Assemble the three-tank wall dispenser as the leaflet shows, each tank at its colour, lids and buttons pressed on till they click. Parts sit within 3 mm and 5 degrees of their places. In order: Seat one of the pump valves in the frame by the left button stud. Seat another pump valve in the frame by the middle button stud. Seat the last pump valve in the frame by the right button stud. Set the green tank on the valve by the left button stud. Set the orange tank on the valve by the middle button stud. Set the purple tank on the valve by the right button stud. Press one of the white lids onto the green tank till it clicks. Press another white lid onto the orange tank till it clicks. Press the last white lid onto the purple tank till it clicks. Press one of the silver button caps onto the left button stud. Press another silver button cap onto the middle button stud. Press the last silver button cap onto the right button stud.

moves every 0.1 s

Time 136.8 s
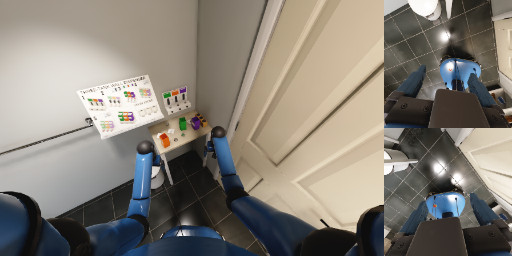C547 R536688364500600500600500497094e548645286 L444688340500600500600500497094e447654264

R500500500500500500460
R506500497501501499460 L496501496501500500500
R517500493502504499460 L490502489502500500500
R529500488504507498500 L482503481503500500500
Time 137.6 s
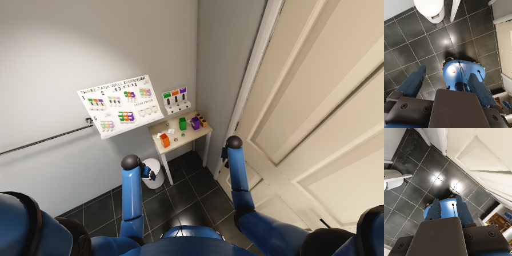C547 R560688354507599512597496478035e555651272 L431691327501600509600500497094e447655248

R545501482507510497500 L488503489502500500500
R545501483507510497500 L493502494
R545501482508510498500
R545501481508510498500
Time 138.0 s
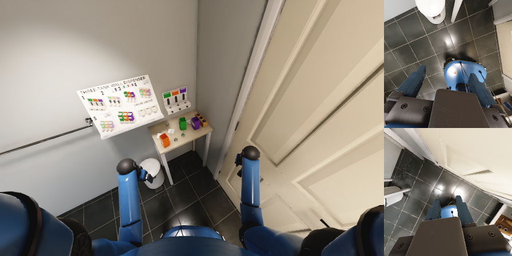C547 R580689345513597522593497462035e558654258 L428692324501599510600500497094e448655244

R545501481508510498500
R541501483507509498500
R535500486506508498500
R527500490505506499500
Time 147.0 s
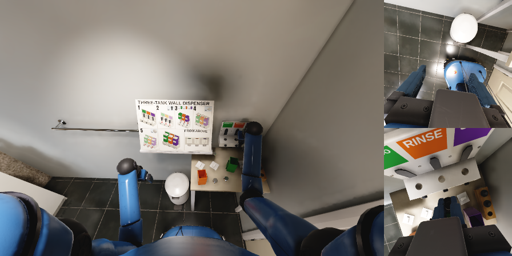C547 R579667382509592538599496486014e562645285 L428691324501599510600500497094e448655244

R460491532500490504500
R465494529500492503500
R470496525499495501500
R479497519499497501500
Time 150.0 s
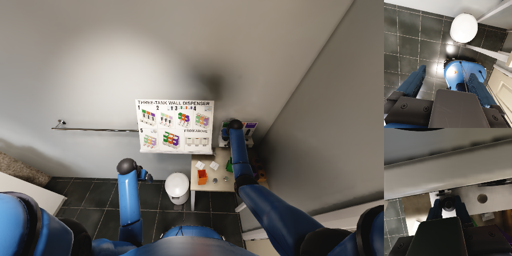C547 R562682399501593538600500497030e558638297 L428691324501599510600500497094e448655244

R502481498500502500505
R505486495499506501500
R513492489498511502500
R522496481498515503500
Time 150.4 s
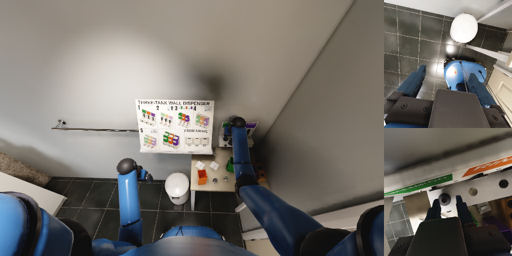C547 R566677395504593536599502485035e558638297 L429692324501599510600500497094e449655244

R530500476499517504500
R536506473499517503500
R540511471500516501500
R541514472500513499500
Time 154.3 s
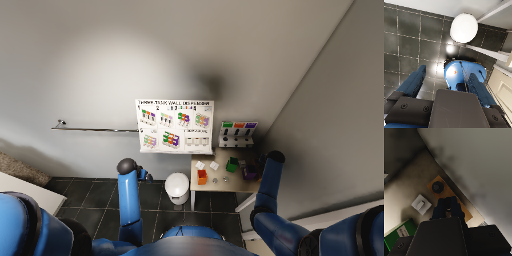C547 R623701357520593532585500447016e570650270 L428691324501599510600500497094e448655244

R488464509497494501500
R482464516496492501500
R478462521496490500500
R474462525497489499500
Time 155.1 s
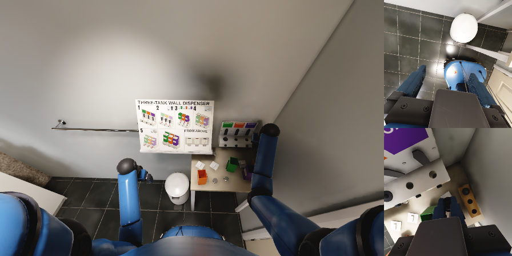C547 R602670377512594533597497475014e570643287 L428691324501599510600500497094e448655244

R464485537503485501500
R465492536502487501500
R468498533501490502500
R475502526501494502500
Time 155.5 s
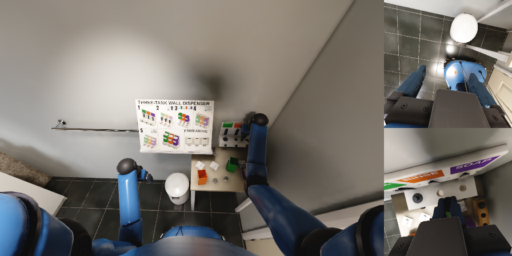C547 R586666393503593537600499494014e567637297 L428691324501599510600500497094e448655244

R483503517500497501500
R491503509
R497501503
hold
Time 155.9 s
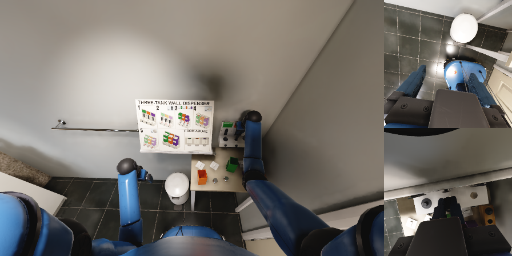C547 R581667398501593537600500497014e566635301 L428692324501599510600500497094e448655244

hold
hold
hold
R500507500
R500514500
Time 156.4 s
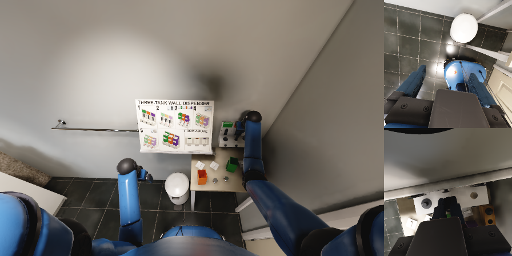C547 R581668398501593537600500497014e566635301 L428691324501599510600500497094e448655244

R500518500501500500500
R500519500
R500522499
R500524499
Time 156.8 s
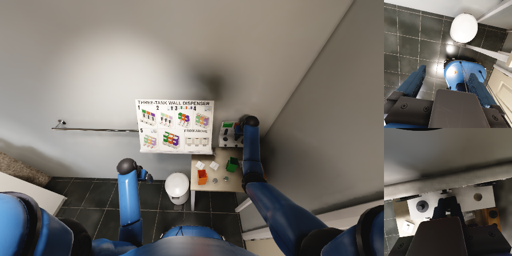C547 R581677398501593538600500497014e566636299 L428691324501599510600500497094e448655244

R500520500
R500514500
R500507500
hold
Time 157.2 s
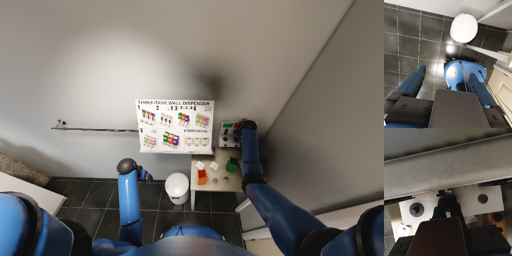C547 R581684398501593538600500497014e565637298 L428691324501599510600500497094e448655244

hold
R500500499500500500516
hold
R500500500
hold
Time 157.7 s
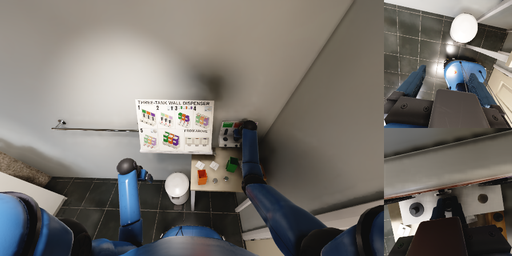C547 R581684398501593538600500497025e565637298 L428691324501599510600500497094e448655244

hold
hold
R500494500
R500484500
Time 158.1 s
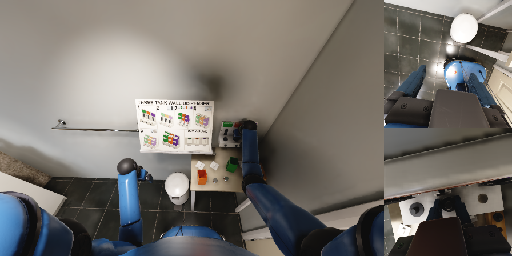C547 R581683398501593538600500497030e565637298 L428691324501599510600500497094e448655244

R503480497499503501505
R507486491499507502500
R514493485499512504500
R521498477498516505500
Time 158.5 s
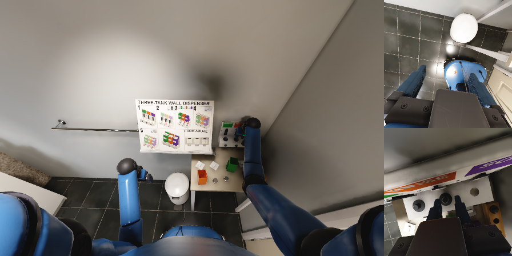C547 R585677394502593536599503486030e567638296 L429692324501599510600500497094e449655244

R528503472498518504500
R533511470497518502500
R536519471497516500500
R538526474498512497500
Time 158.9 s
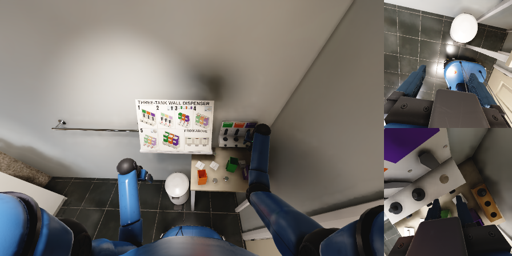C547 R599681382508595532592506460035e570642289 L428691324501599510600500497094e448655244

R538531477500509496500
R537534481501507496500
R534535484501505496500
R531532488502504497500
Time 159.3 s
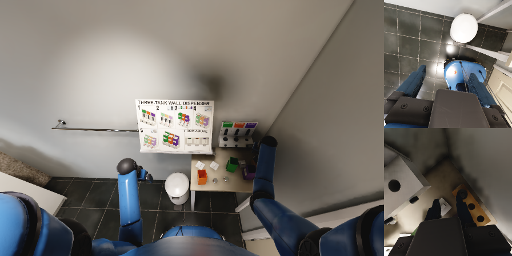C547 R615696373517594531587501450035e572645282 L428691324501599510600500497094e448655244

R524525491502503498500
R516517494501502499500
R509510497
hold
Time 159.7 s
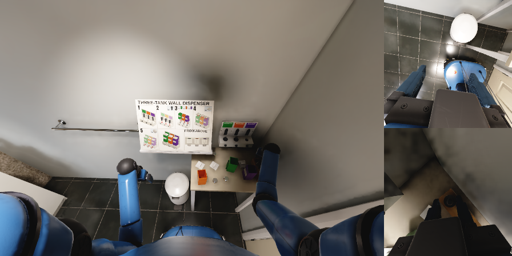C547 R623705370519593532585501448035e574645281 L428691324501599510600500497094e448655244

R501500500500500499500
hold
hold
R499508500
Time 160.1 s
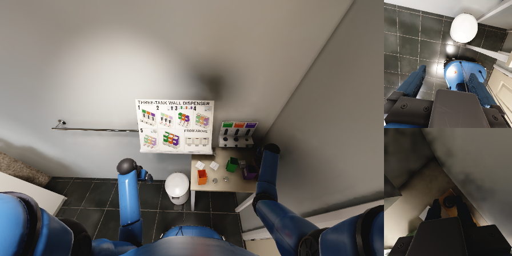C547 R623705370520593532585500448035e574645281 L428691324501599510600500497094e448655244

R499516500
R500518500
R500515500
R500509499
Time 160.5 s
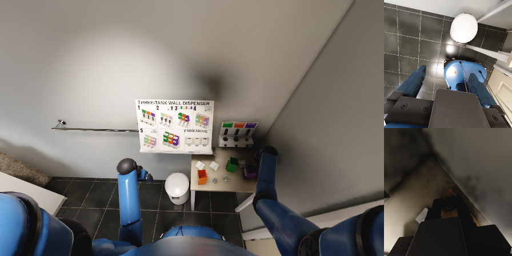C547 R623712370520593532585500448035e575645282 L428691324501599510600500497094e448655244

hold
hold
R500500500500501500465
R500500500
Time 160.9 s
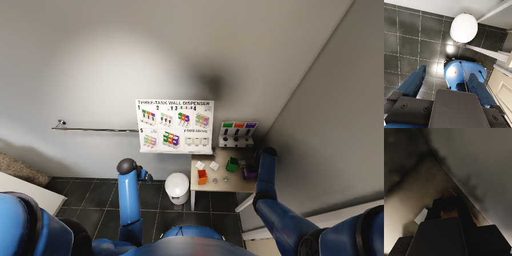C547 R623713370520593532585500447035e575645282 L428691324501599510600500497094e448655244

hold
hold
hold
hold
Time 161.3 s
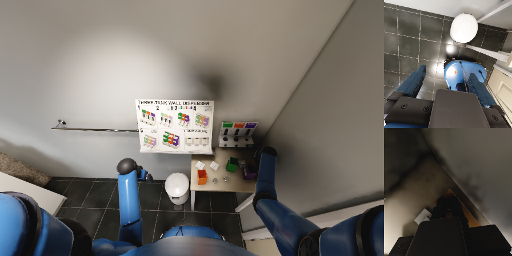C547 R623713370520593532585500447015e575645282 L428691324501599510600500497094e448655244

hold
hold
R500498500
R500488500
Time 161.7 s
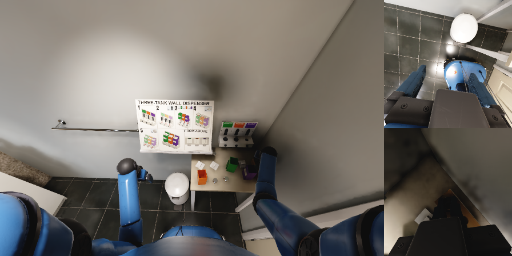C547 R623712370520593532585500447014e575645282 L428691324501599510600500497094e448655244

R500476500
R500466499
R499460500500499500500
R497455502499497500500
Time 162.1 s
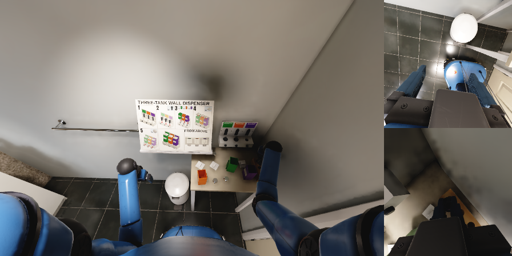C547 R623697370520593532585500448014e574645281 L428691324501599510600500497094e448655244

R495453504497494500500
R491453509497493500500
R487455514497493500500
R483458521498494500500
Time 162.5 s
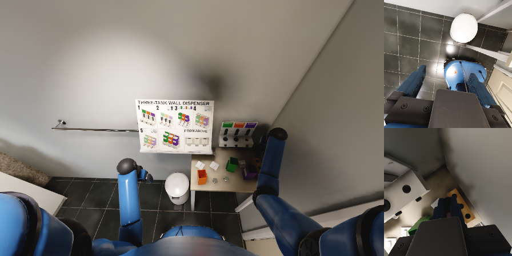C547 R618676375517594530590498457014e575642286 L428691324501599510600500497094e448655244

R480464526500494501500
R476473530500493501500
R475483532500492501500
R476493532501493500500
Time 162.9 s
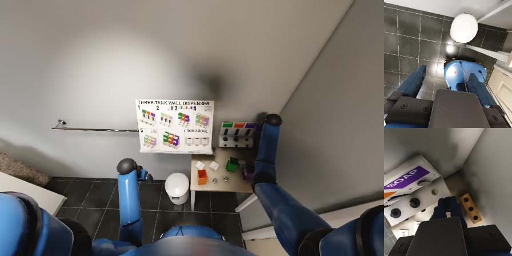C547 R608666389512594532594499467014e575636297 L428691324501599510600500497094e448655244

R478500529503495500500
R483502522504497500500
R489503514503498500500
R495501506
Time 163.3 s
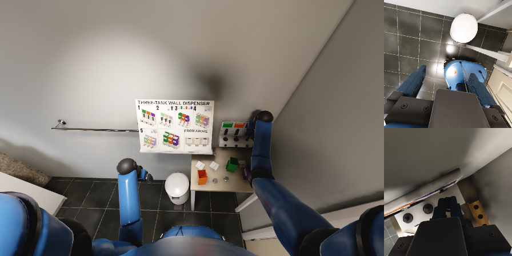C547 R601667397511593536596500471014e572633302 L428692324501599510600500497094e448655244

hold
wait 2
R500500500
hold
R500503500
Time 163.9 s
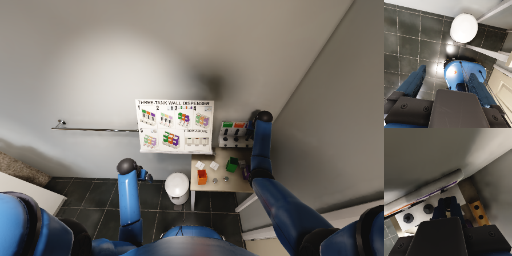C547 R601667397511593536596500471014e572633302 L428691324501599510600500497094e448655244

R501510500
R501516500
R500518500
R500521500
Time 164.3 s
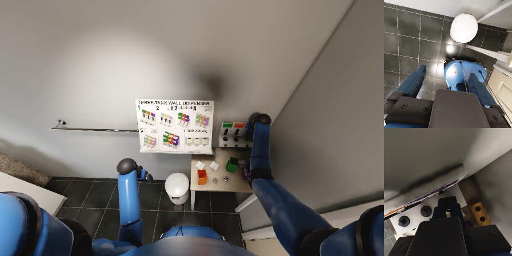C547 R601673397511593536596500471014e572633301 L428691324501599510600500497094e448655244

R500524500
R500523499
R500517499
R500510500
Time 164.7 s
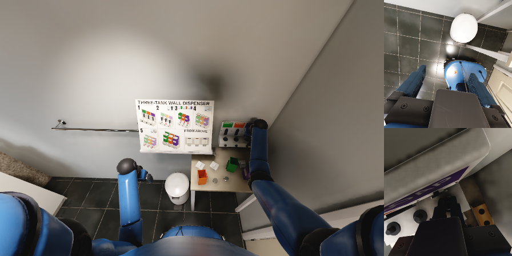C547 R601683397511593536596500471014e572634300 L428691324501599510600500497094e448655244

hold
hold
R499500499500500501516
hold
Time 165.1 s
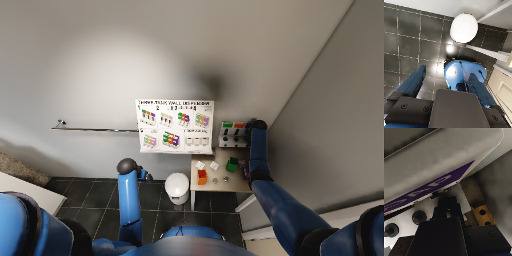C547 R601684397511593536596500471014e572634300 L428691324501599510600500497094e448655244

R500500500500500500500
hold
hold
hold
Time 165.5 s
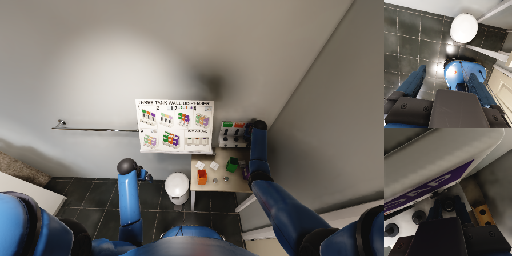C547 R601684397511593536596500471030e572634300 L428691324501599510600500497094e448655244

R500498500
R500490500
R500482499500499500540
R499484499500496500540
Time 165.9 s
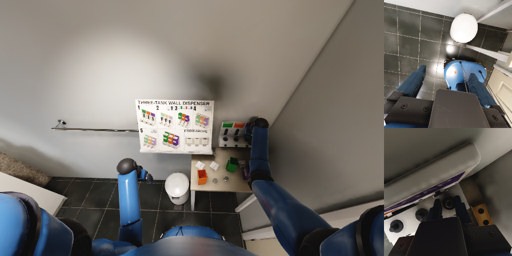C547 R601679397510593536596500472030e572634300 L428691324501599510600500497094e448655244

R498491498499492500540
R497496494499488500540
R495497491499484500533
R493499489499482500500
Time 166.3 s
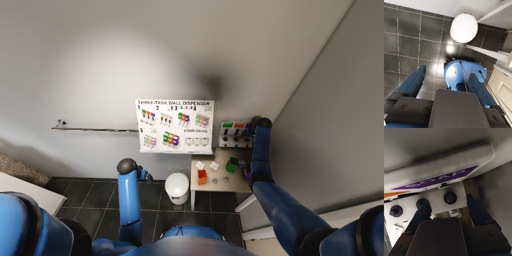C547 R599677394503593536600500493083e573635299 L428691324501599510600500497094e448655244

R492499488501482500500
R490500486501483501500
R490500486501483501500
R490502485501482500500
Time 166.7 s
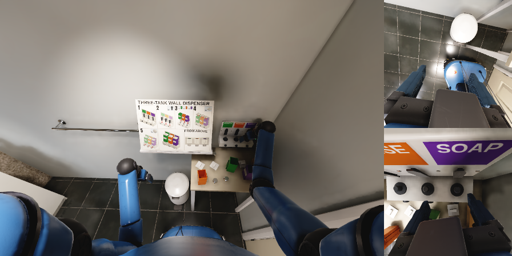C547 R595677388492593537598500520083e573639294 L428691324501599510600500497094e448655244

R489503485501482500500
R488504485501482501500
R488504485501482501500
R488506485501483500500
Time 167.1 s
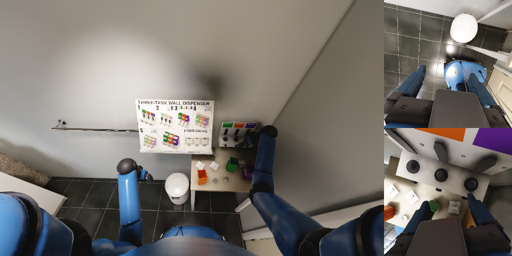C547 R590679382482592535589500546083e572642289 L428691324501599510600500497094e448655244

R488507486501483500500
R488510485500482500500
R488510485500482500500
R487512485500483500500
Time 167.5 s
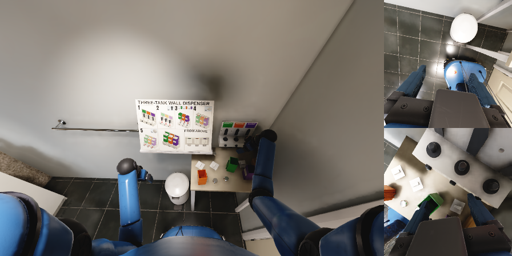C547 R584684375473592529573499568083e571644285 L428691324501599510600500497094e448655244

R487513485500483500500
R486513485500482500500
R487513484500482500500
R487513484500483500500
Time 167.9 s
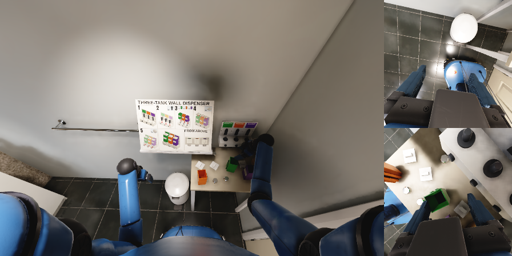C547 R579690368466592521552499586083e570646282 L428691324501599510600500497094e448655244

R488513485500483501500
R489511487500485501500
R491509489500487501500
R494507492500490500500
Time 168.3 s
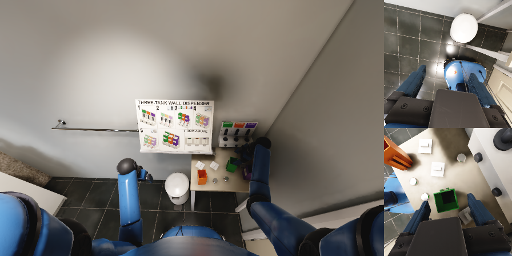C547 R574694363461591513531499595083e569647280 L428691324501599510600500497094e448655244

R496504495500494500500
hold
hold
hold
R500509499499499500500
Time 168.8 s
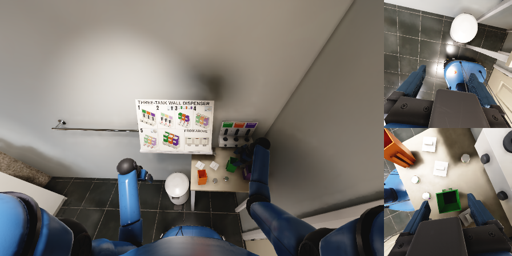C547 R573695362461591512528500596083e568647280 L428691324501599510600500497094e448655244

R499519499
R499522499
R500520500
R500512500
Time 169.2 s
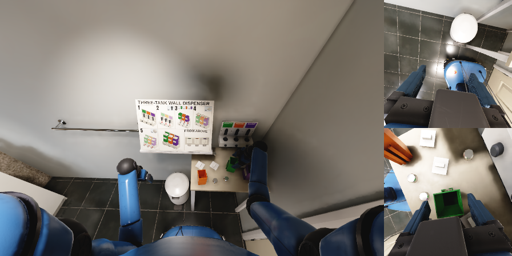C547 R573704362461591510527501596083e568647280 L428691324501599510600500497094e448655244

hold
hold
R500500500500500500493
hold
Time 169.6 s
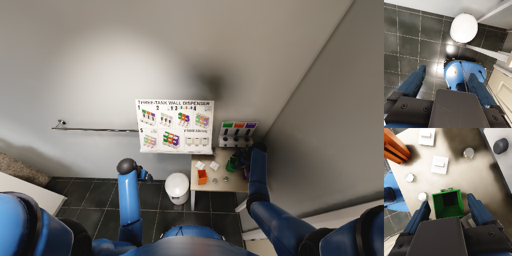C547 R573705362461591511527501596083e568647281 L428691324501599510600500497094e448655244

hold
hold
hold
R500499499500500500493
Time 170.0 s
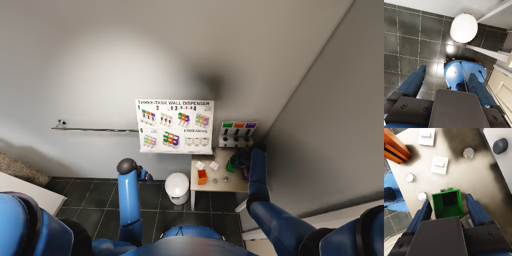C547 R573705362461591511527500596070e568647280 L428691324501599510600500497094e448655244

hold
R500500500500500500493
hold
R500500500500500500493
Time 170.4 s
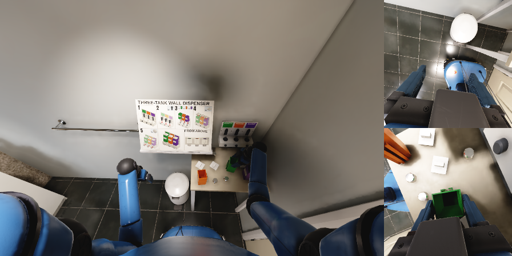C547 R573705362461591511527501596057e568647281 L428691324501599510600500497094e448655244

hold
R500499500500500500493
hold
R500499500500500500493
R500498500
